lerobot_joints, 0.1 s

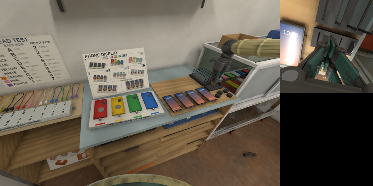R joints 131 50 34 80 -62 -73 -5, 822 -538 938, 2 -3 -100, 32 -95 3, 1. Torso joints 533. Base. Camera 135 -2 1391, 76 1 -65, 1 -100 0
{"j1.pos": 130.5, "j2.pos": 49.7, "j3.pos": 33.6, "j4.pos": 79.9, "j5.pos": -62.2, "j6.pos": -73.2, "j7.pos": -5.0, "grip.pos": 1, "t1.pos": 533.5, "forward.pos": 0.0, "left.pos": 0.0, "turn_left.pos": 0.0}

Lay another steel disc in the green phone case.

{"j1.pos": 133.3, "j2.pos": 48.1, "j3.pos": 32.5, "j4.pos": 87.2, "j5.pos": -64.1, "j6.pos": -71.4, "j7.pos": 3.0, "grip.pos": 0, "t1.pos": 532.8, "forward.pos": -0.1, "left.pos": 0.0, "turn_left.pos": 0.0}
